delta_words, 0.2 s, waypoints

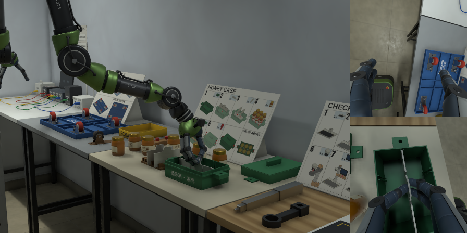R 70 441 1470, 16 87 -46, -81 -15 -56, 0, tips 0 -7 144, 12 6 146, -12 7 146. L -822 258 2262, 2 97 24, 76 -17 63, 126, tips 0 75 145, 12 -74 147, -12 -74 147. Base. Camera 507, 0 19 98, 100 0 0

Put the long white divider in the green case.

R down 2 open 1t500500500 L right 0 tipaway 0 B500500500
